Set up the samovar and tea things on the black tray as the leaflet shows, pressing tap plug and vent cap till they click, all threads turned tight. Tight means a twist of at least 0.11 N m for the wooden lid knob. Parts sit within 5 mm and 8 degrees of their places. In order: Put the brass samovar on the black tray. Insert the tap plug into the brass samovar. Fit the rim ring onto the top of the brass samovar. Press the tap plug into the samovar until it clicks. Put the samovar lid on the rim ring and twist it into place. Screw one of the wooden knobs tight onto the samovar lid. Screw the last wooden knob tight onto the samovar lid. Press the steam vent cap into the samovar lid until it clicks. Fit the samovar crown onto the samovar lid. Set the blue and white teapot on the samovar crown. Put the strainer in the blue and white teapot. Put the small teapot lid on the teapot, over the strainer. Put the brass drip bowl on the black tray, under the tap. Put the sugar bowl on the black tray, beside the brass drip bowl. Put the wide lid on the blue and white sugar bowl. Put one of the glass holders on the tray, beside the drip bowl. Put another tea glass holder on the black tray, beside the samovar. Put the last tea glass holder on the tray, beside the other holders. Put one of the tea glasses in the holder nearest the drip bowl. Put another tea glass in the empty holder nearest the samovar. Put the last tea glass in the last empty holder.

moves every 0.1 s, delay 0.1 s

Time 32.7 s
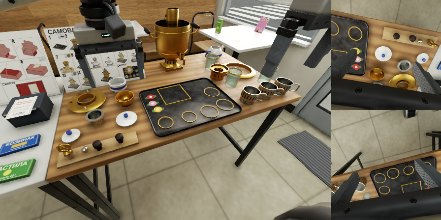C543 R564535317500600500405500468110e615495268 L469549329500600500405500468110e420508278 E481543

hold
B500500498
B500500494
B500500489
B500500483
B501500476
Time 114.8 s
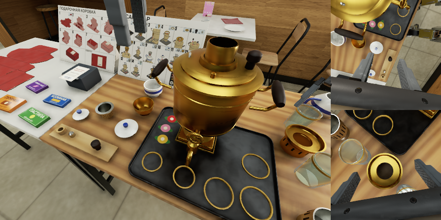C546 R606575313456587475450500587110e626534254 L487520310501600501469501405048e421486286 E500546

R501501499 B498500535
B499500520
R501500499
R502500499 L501500500500501500500
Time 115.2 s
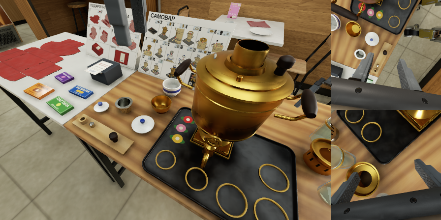C546 R606575312457587476450500587110e626533254 L487520310501600501469501405048e421486286 E500546

hold
hold
L500500500
hold
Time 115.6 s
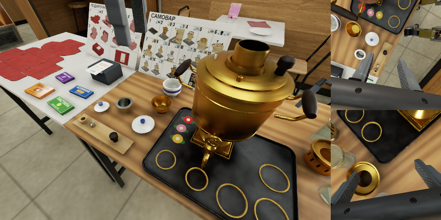C546 R607575312456587476450499587110e626533254 L487520310501600501468501405048e421486286 E500546

hold
L493512501500496500500
L486525503500491500500
L478538505500487501500
L475547505500484501500
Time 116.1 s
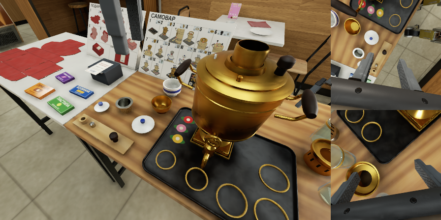C546 R607575312456587476450499587110e626533254 L484526311501600501474501403048e418488286 E500546

L474552505500482500500
L474552505499482500500e474520496
L474552504499481500500
L474553504500481501500
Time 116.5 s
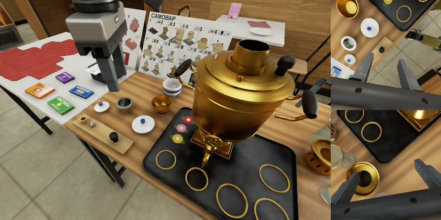C546 R607575312456587476450499587110e626533254 L473547313500600501499501400048e407497286 E500546

L474554504500481501500
L476553504500480500500
L479553503500480499500e485521496
L482551502500482500500
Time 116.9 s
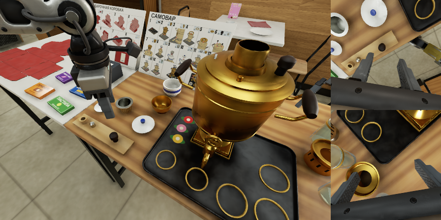C546 R607575312456587476450499587110e626533254 L462570315499600500528500404048e398507284 E500546

L488541502500485500500
L494529501500489499500
L498515501
hold
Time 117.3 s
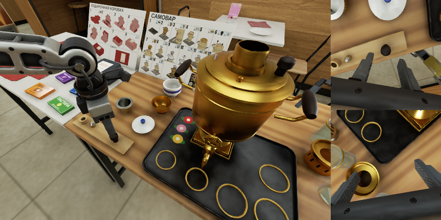C546 R607576312456587476450499587110e626533254 L457588315500600499548499413048e395514284 E500546

hold
hold
hold
L501511499501500500500
L501522499
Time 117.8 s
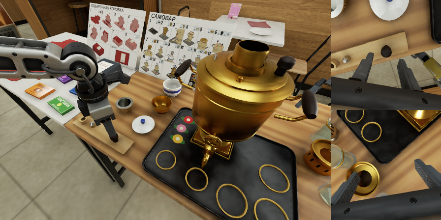C546 R607576312456587476450499587110e626533254 L457589315500600500549500413048e395515284 E500546

L500525499
L500522500
L500517500
L500512500
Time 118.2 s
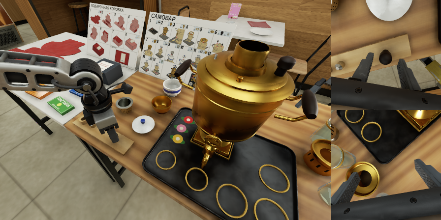C546 R607576312456587476450499587110e626533254 L457598315500600500549500413048e396519286 E500546

L500506500e499509500
Le496517498
Le495521497
Le495522497
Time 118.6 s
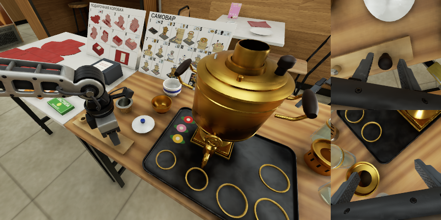C546 R607575312456587476450500587110e626533254 L457601315500600500549500413048e395524286 E500546

Le497524496
L499500500500500501466e497524496
Le498516497
L500501500500500500500
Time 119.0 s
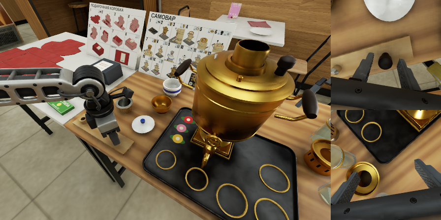C546 R607575312456587476450499587110e626533254 L457601315500600500549500413035e393534284 E500546

hold
hold
L501492500500496500500
L502480500500490500500
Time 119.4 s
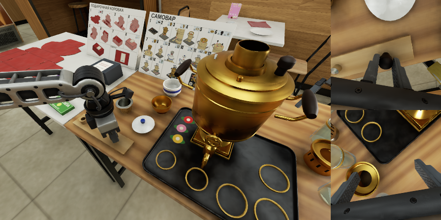C546 R607576312456587476450499587110e626533254 L457601315500600500549500413026e393535284 E500546

L505467501500481500500
L509460502500473500500
Re500501500 L516456503500469500500e512476511
L522455504500468500500e517473514
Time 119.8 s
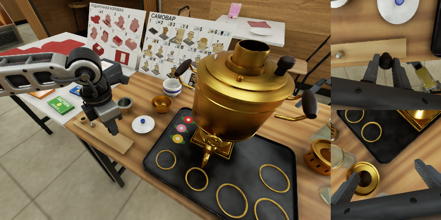C546 R607576312456587476450500587110e626533254 L459589316500600501570501429026e394531285 E500546

L527454506500468500500e523472516
L531455507500468500500
L534455507500468500500
L536456508500468500500
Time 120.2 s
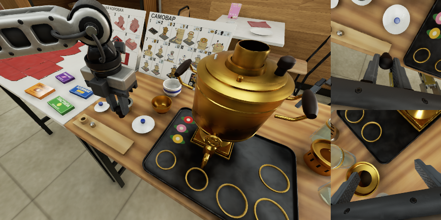C546 R607576312457587476450500587110e626534254 L470570318500600501595501468026e403519291 E500546

L538457509500468500500
L540459509500467499500
L542461509501467499500
L542463509501468500500
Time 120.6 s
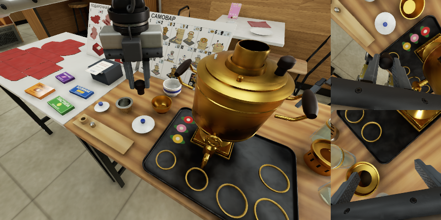C546 R607576312457587476450500587110e626534254 L486551321500600500599500516026e419508297 E500546

L542466509500468500500
L542469509500468500500
L542472508501468499500
L542475508501468500500
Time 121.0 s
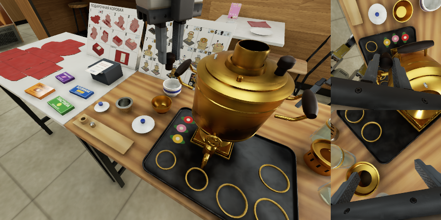C546 R607576312457587476450500587110e626534254 L504536325499600500581501559026e440498298 E500546

L543480507501468500500
L543484507500469500500
L537489506501473499500
L528493505501479499500
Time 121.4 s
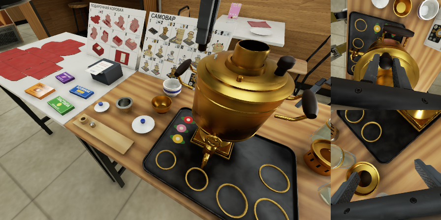C546 R607576312457587476450500587110e626534254 L522527328499600500545501589026e464494293 E500546

L516497504501488500500
hold
hold
L499500500500500499500
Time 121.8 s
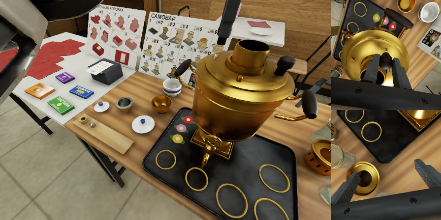C546 R607576312456587476450499587110e626534254 L530525329499600500526500596026e477495288 E500546

hold
hold
L499509501
L498517501499500500500
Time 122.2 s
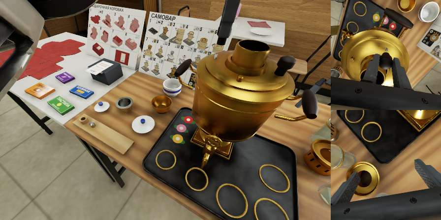C546 R607576312456587476450499587110e626534254 L530525329500600501526499597026e476495288 E500546

L498519501
L499515500
L499511500
L500509500500504500500
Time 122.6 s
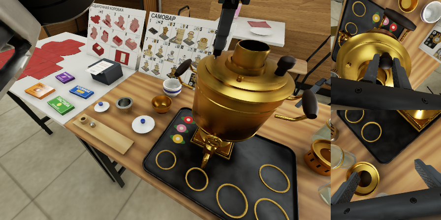C546 R607576312456587476450499587110e626534254 L530532330500600500526500597026e472497292 E500546

L500504501499524500500
L500503501499545500500
L500503500500555500500
L500503500500558500500
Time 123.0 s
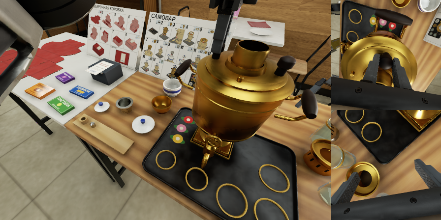C546 R607576312456587476450499587110e626534254 L529534330500600499556501583026e471498293 E500546

L500504500500559500500
L500504500500559500500
L500504500500558500500
L500504500500558501500
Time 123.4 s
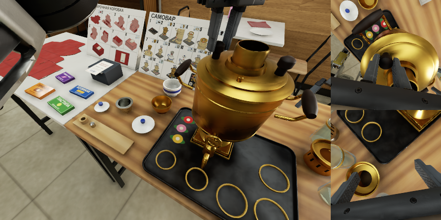C546 R607576312456587476450499587110e626534254 L529534330500600500599500513026e471499293 E500546

L500504500499559501500
L500504500499559501500
L500504500499558500500
L499504501500558500500
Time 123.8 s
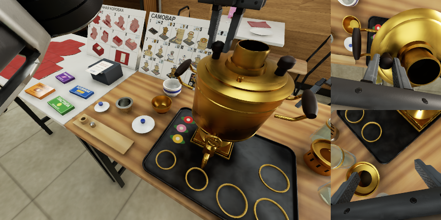C546 R607576312456587476450499587110e626534254 L530534330499600500576500435026e471500293 E500546

L499504501500559500500
L499504501500559500500
L499504501500558501500e499497499
L499504501500558501500
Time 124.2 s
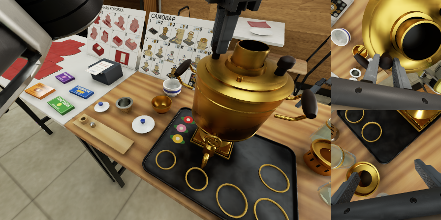C546 R607576312456587476450499587110e626534254 L530534330500600501501501400026e471501294 E500546

L499504501500558501500
L500504501500558500500
L500504501500558500500
L500504501500559500500
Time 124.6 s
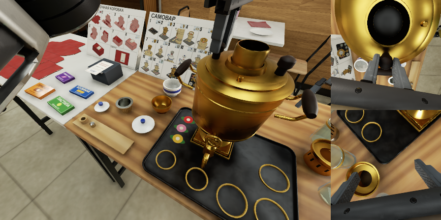C546 R607575312456587476450499587110e626534254 L530534330500600501426501432026e471500294 E500546

L500504501500559500500
L500504501500558500500e500497500
L500504501500558500500
L500504501500555500500
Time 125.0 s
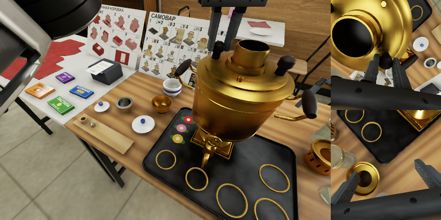C546 R607575312456587476450499587110e626534254 L530534330501600500401501510026e470500294 E500546

L500504501500535501500
L500504501500514501500
hold
hold
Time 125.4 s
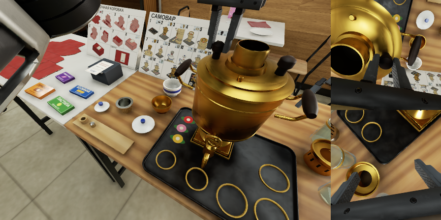C546 R607575312456587476450499587110e626534254 L530534330500600500419500558026e471500294 E500546

L500500501500500500500
hold
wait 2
L500500500500500500510
L500500500500500500509
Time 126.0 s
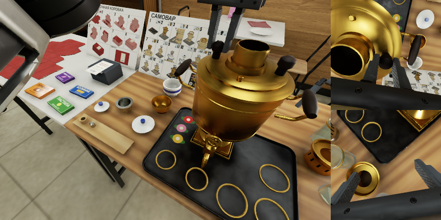C546 R607575312456587476450499587110e626534254 L529534330500600500419500559026e471500294 E500546

L500500500500498500500
L500502500500480500500
L500503501500456500500
L500502501500443500500
